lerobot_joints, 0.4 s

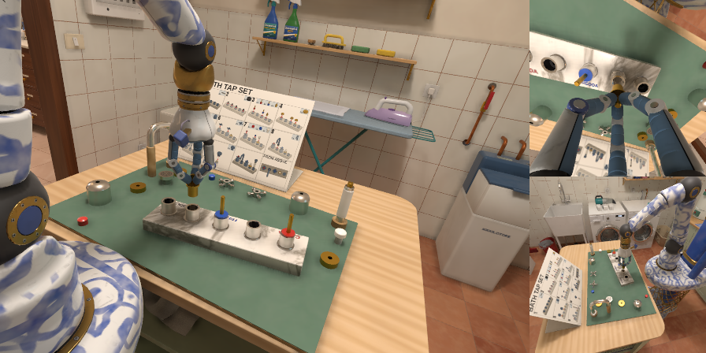R joints -20 7 -19 123 2 49 -85, 408 9 147, 1 -1 -100, 10 99 -1, 4, tips 0 -10 146, 9 5 146, -8 4 146. Torso joints 539. Base. Camera -48 -334 440, 84 33 -44, 42 -90 13
{"j1.pos": -19.8, "j2.pos": 7.0, "j3.pos": -19.2, "j4.pos": 123.5, "j5.pos": 2.4, "j6.pos": 49.4, "j7.pos": -85.0, "grip.pos": 3, "thumb_x.pos": 0.0, "thumb_y.pos": -10.0, "thumb_z.pos": 145.7, "index_x.pos": 9.0, "index_y.pos": 5.3, "index_z.pos": 146.2, "middle_x.pos": -8.2, "middle_y.pos": 4.1, "middle_z.pos": 145.9, "t1.pos": 539.1, "forward.pos": 0.0, "left.pos": 0.0, "turn_left.pos": 0.0}

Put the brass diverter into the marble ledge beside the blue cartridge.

{"j1.pos": -19.1, "j2.pos": 9.5, "j3.pos": -18.9, "j4.pos": 124.2, "j5.pos": 3.9, "j6.pos": 47.1, "j7.pos": -86.4, "grip.pos": 0, "thumb_x.pos": 0.0, "thumb_y.pos": -1.6, "thumb_z.pos": 141.4, "index_x.pos": -3.4, "index_y.pos": -2.5, "index_z.pos": 138.3, "middle_x.pos": 4.4, "middle_y.pos": -1.8, "middle_z.pos": 138.3, "t1.pos": 539.1, "forward.pos": 0.0, "left.pos": 0.0, "turn_left.pos": 0.0}
